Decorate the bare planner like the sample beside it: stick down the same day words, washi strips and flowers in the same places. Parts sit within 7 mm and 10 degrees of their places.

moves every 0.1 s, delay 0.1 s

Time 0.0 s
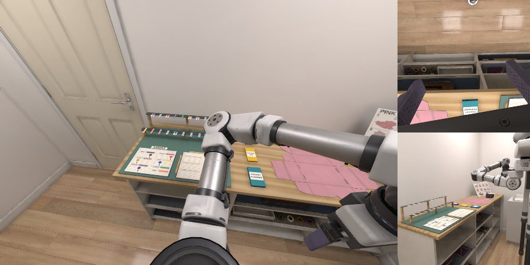C540 R574590265500600500400500492110e519565330

hold
B501502499
B502506497
B504511495
B506517492
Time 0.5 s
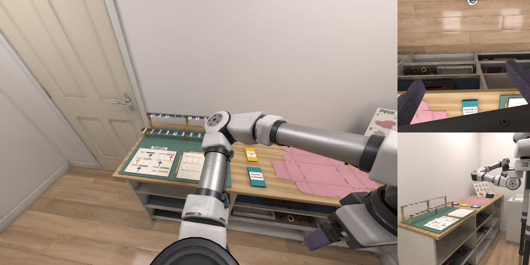C540 R574590265500600500400500492110e519565330

B509523489
B511528486
B512532484
B513536483
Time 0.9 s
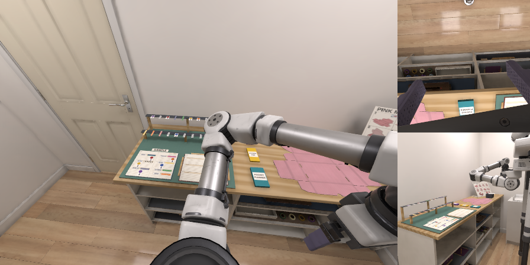C540 R574590265500600500400500492110e519565330

B515539482
B516541480
B517543479
B517543479
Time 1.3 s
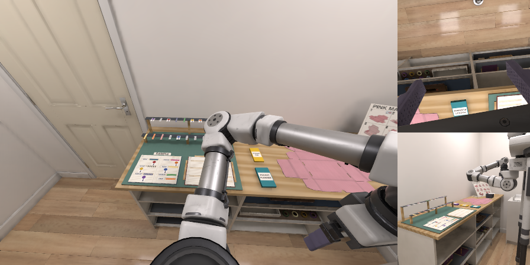C540 R574590265500600500400500492110e520565329

B517543479
B516542479
B515541480
B514538482
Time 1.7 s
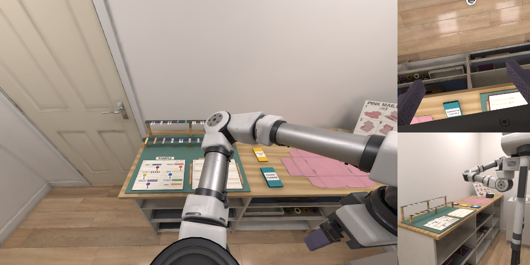C540 R574590265500600500400500492110e520565329

B513535483
B512531485
B510527487
B508521490
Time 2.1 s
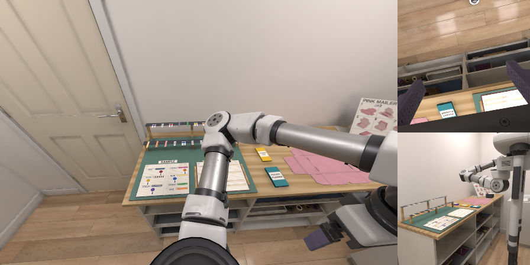C540 R574590265500600500400500492110e520565329

B506516492
B504510495
hold
hold
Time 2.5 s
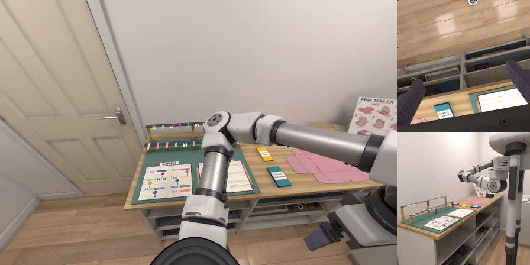C540 R574590265500600500400500492110e519565330

hold
R497502514498486500500e469484502
R492503530497471500500e440470501
R487504546496464500500e423468496
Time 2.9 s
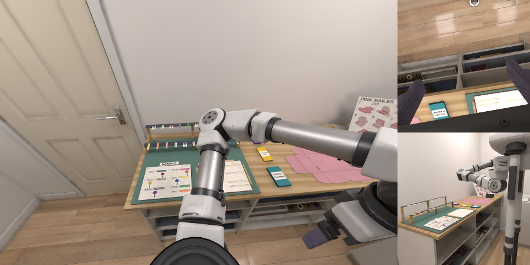C540 R573591269500600498402500479110e515563330

R485505554496464499500e426483493
R482506558496464498500e432500493
R477506558496464498500
R472506556496464498500
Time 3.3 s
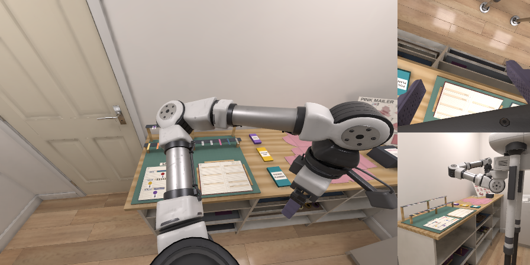C540 R566593292504600493426498433110e485555328

R468506554497464498500
R464505551498464497500
R461505548499464497500
R457505545499464497500
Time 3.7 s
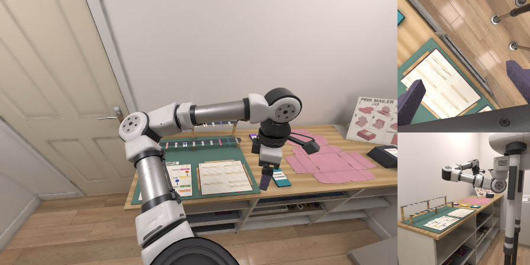C540 R552596314512599493470496405110e460561322

R454505541499465496500
R451505538500465496500
R448505535500464496500
R445505531500464496500
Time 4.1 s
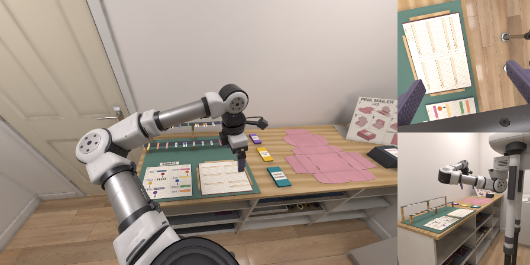C540 R532598332520598500521495402110e439565308

R443505527501464496500
R442504523502465497500
R440504520502465497500
R438505516502464497500
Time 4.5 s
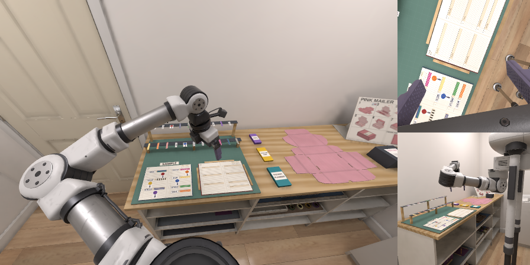C540 R508600343522597512566494425110e423568289

R436505511503464497500e478508450
R436504506504464498500e481508449
R436504503504465498500
R439504501503465499500
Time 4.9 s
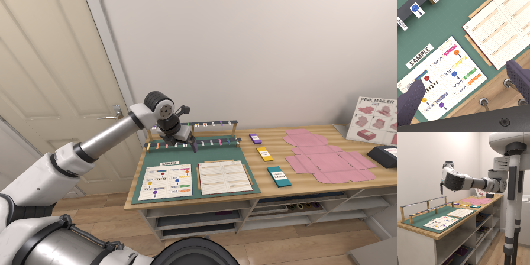C540 R481602347516595527595493469110e414571268

R444504500503465499500
R455503499504468500500
R468502499503474500500
R484501499502485500500
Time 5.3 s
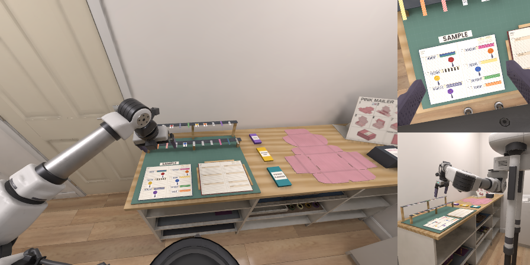C540 R459603346503593536598491515110e410571252

R495500500
hold
hold
R500500500
R500500503
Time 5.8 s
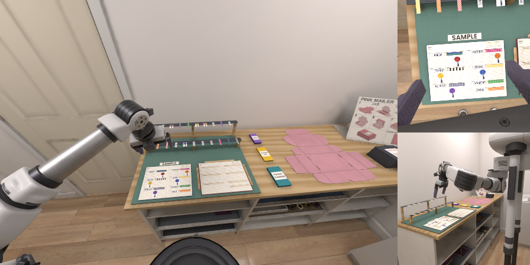C540 R456603346500593537597491524110e410570249

R498499516504501501500
R495498531509502501500
R493497547512503501500
R491497557512503502500
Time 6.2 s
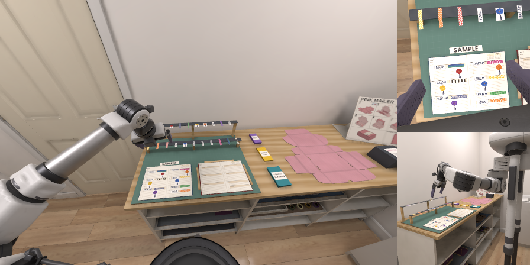C540 R455603355499589545597490521110e410571252

R491496561512503502500
R491496561512502501500
R492496558513502501500
R492496554513503501500
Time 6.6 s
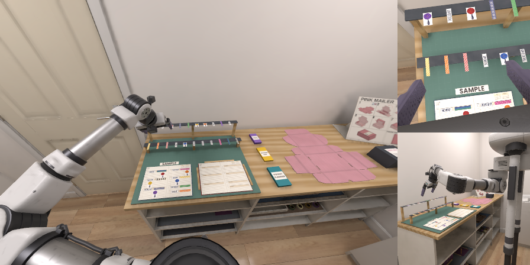C540 R451601380499581559598489516110e412575264

R494496543511503501500
R495497530509502500500
R497498515506501500500
R499499505
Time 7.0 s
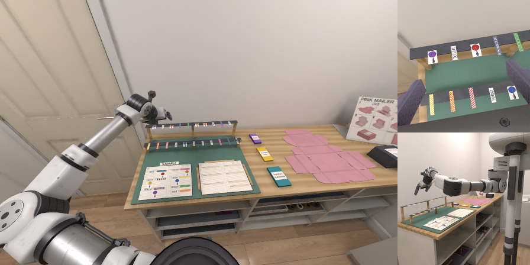C540 R449600396501572569599488510110e414579273

hold
hold
R514500501
R529500502
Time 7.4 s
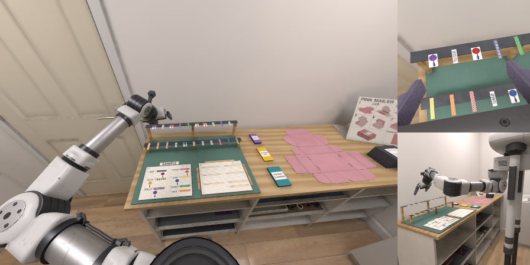C540 R449600396501571570599488510110e414580273

R544500503
R552500504
R556501504
R556501504
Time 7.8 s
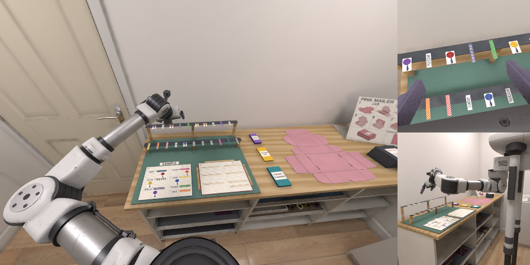C540 R468600398501571570599488510110e417578281

R553500504
R548500504
R538500503
R527500502
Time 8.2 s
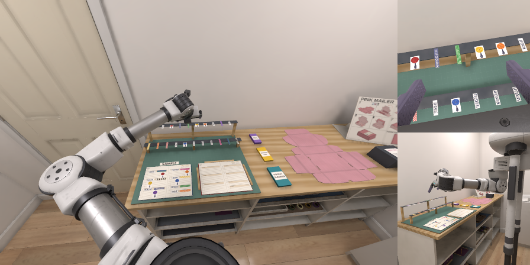C540 R489600399501571571599489510110e425575293

R514500501
hold
hold
hold
R514500501
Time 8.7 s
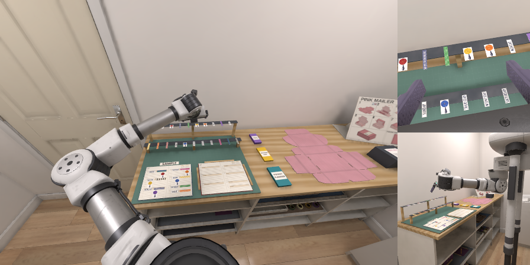C540 R495600400501571571599489510110e428574298

R529500502
R544500503
R551500504
R556500504
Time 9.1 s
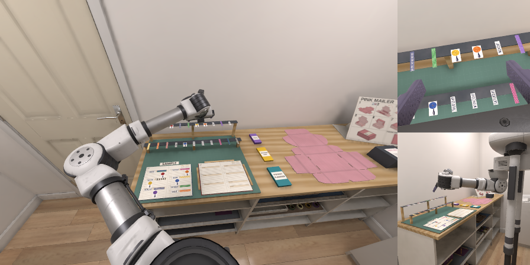C540 R505600401501571571599488510110e433573304

R556501504
R553501504499500500500
R548500504
R538500503500500500500
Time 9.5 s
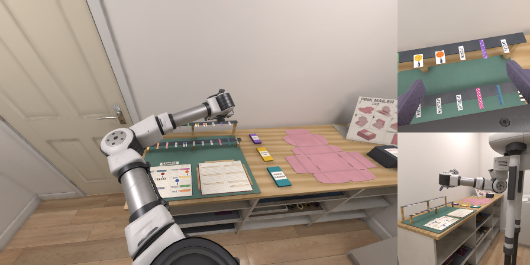C540 R528600402501571570599489510110e449570317

R527500502
R513500501
R504500500
hold
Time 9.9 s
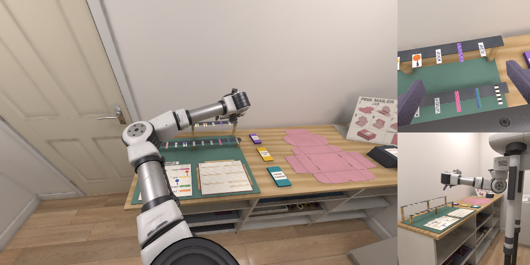C540 R540600403501571570599489510110e458569323

hold
R493508510491501501460
R485517522483501502460
R477525533479502502460
R474529539479502501460
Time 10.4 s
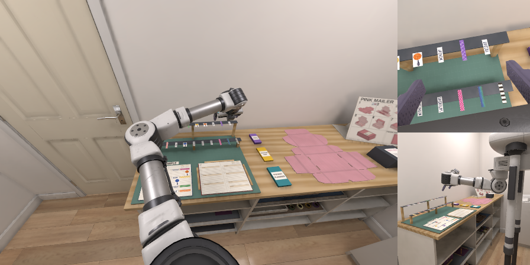C540 R536605409500581559599492511098e463571325

R474532538479502502460
R478533532479502502460
R486532518481502502460
R494527505485501502461
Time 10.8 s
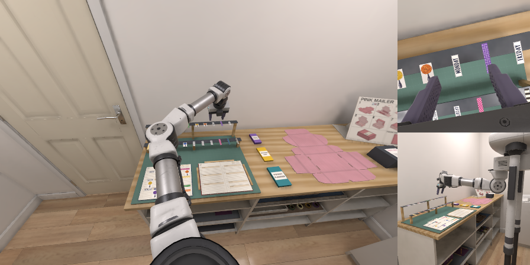C540 R527616422499594534599497510058e474574330

R499515499492500501500
hold
R500500500500500500500
R500500500
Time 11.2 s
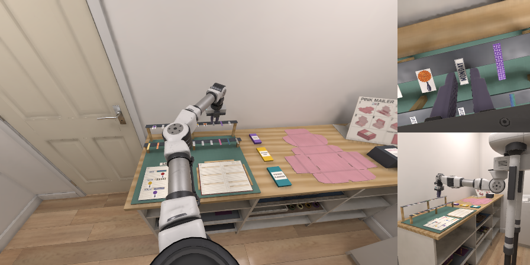C540 R525624423498598521600500509019e483576332

R500501500
R499505499
R498509498500500500497
R498508498
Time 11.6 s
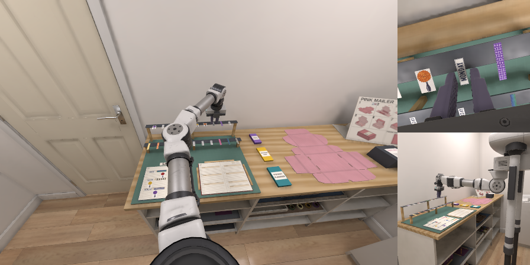C540 R525626423498598521600500509019e482577332

R500505500500500500496
hold
hold
R500500500500499500497
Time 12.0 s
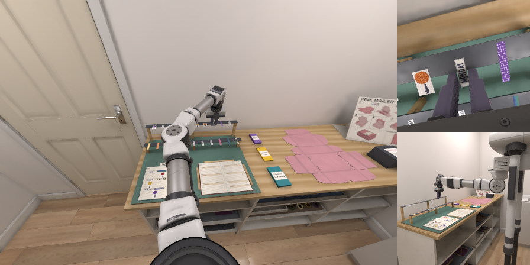C540 R525627423498598521600500509015e482578332

hold
R500500500500500500497
hold
hold
R500499499
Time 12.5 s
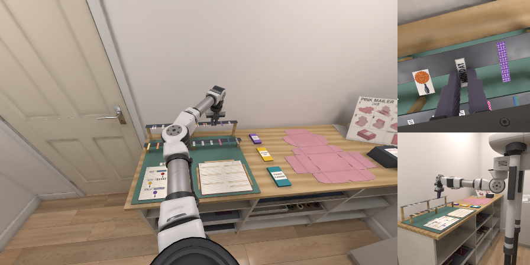C540 R525627423498598521600500510011e482578332

R500493499
R499489496500502500500
R497495486500513500500
R493507474500525500500
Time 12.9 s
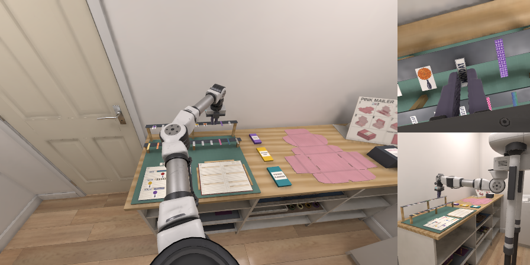C540 R524624420499598521600500502011e478577331

R489516462500531500500
R487519453501533500500
R486521448500533500500
R485522448500533500500e452523472
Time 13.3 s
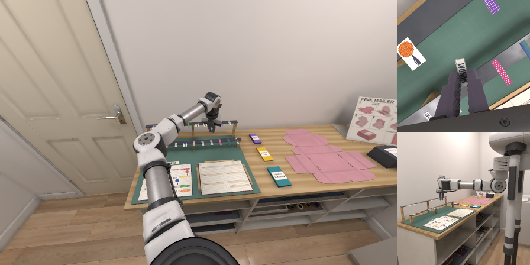C540 R519632403508598520591501458011e456583322

R485524448499532500500e457522471
R486525448499532499500e462522470
R486528449499533500500
R486527452500533500500
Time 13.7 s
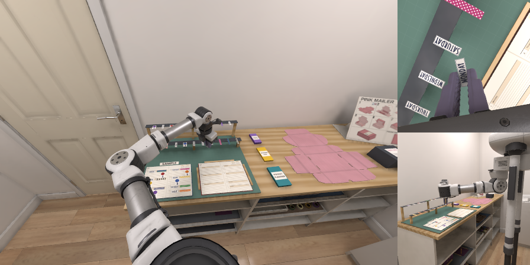C540 R514641384515598514567500426011e443590313

R487529454500533500500
R489527460499532500500
R492525472499529500500
R496521484499523500500
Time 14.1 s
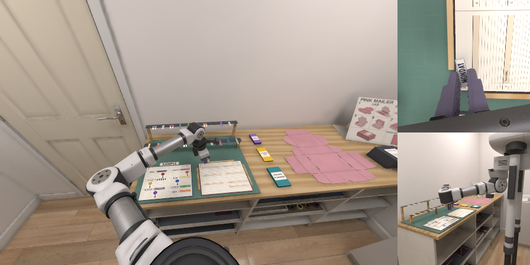C540 R509653366520598506526500403011e432598301

R499512493500514500500
hold
hold
hold
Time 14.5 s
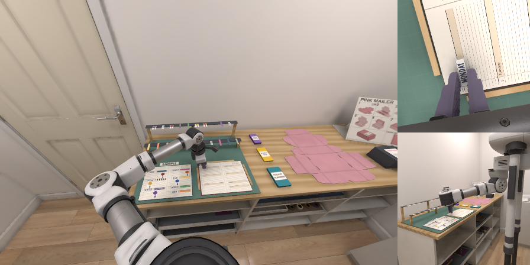C540 R508657363520598502509500400011e431600299

hold
R500505499
R500509498
R500509498
R500504500500500500508
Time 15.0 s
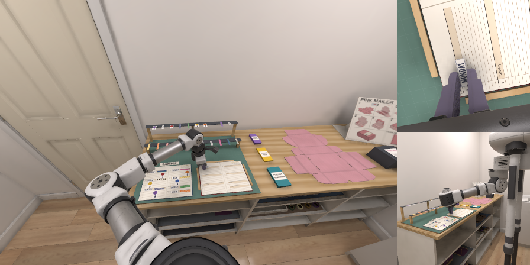C540 R509659363521598502509500400011e431601299

hold
R500500500
hold
hold
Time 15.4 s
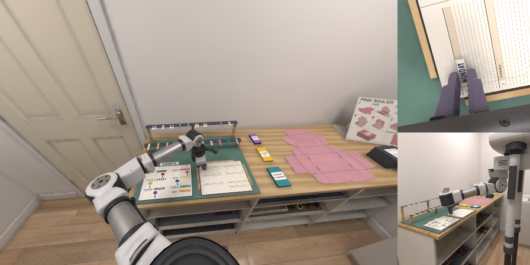C540 R508660363521598502509500400015e431602299

hold
hold
R500496500
R500492500
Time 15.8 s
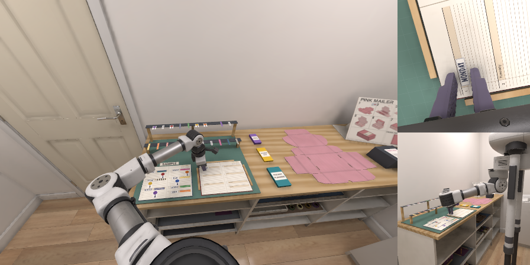C540 R508660363520598502509500400019e431602299

R500493500
hold
hold
hold
R508501494497500506500
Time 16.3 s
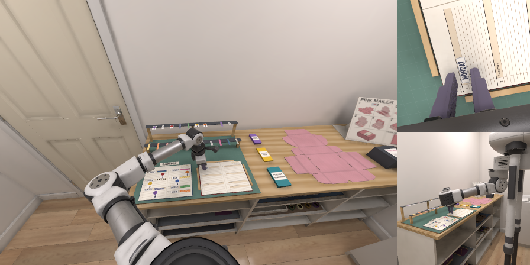C540 R508658363520598502509500400019e431600299

R515502488495500511500
R513504490496501509500
R504506497
R499508500
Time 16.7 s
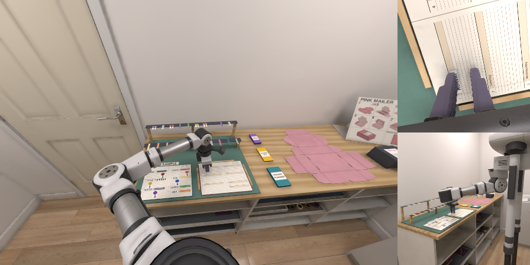C540 R513659360510599497509496400019e435597305

R500509500
hold
hold
hold
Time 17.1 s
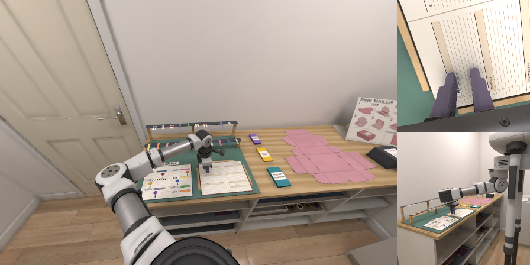C539 R513660360510600498509497400019e435598305

R500498500
R499490501499498500500
R490483509500489499500e495497496
R478480518501478498500
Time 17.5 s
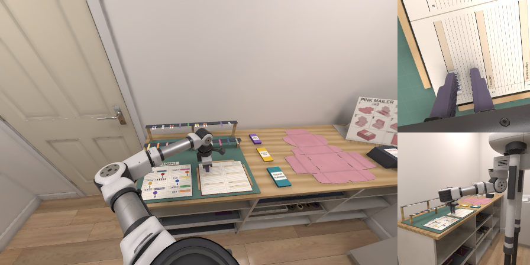C540 R512658360510600498511496401019e435597305

R466476528501472498500
R459472535501472498500
R455470538501472499500
R455470538502472499500
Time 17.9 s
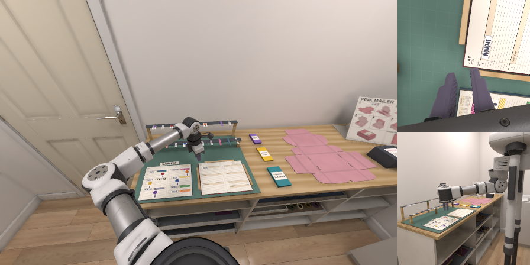C540 R495645374512599504553497415019e431591301

R454471538502472499500
R453473538502472499500
R453474539502472499500
R453474540502472500500
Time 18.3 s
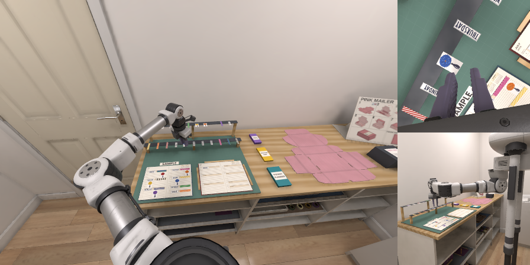C540 R478635388511599511579498439019e430586301

R453476540502472500500
R453478539502472500500
R454484538503472501500
R456490535503473501500
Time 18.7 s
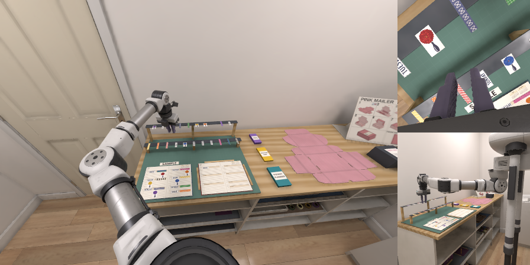C540 R458625405506598517597498476019e434580306

R465497528502475501500
R475500521501479501500
R488501512501488502500
R496501504
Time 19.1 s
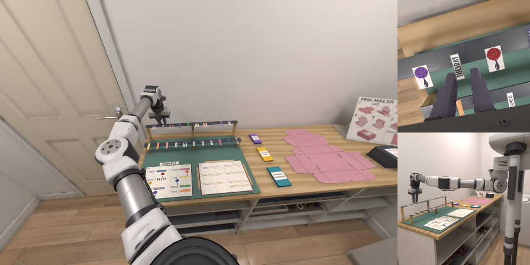C540 R445623415498598520600500509019e443576313

hold
hold
hold
hold
hold
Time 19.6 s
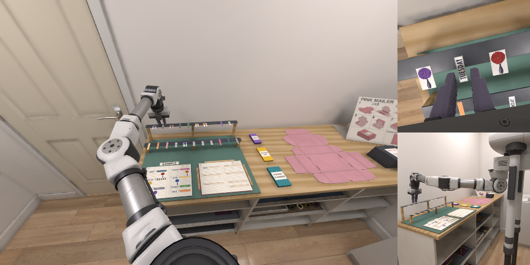C540 R444623415497598521600501510019e443576313

R500501501
hold
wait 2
R499506500
R498511500500500500497
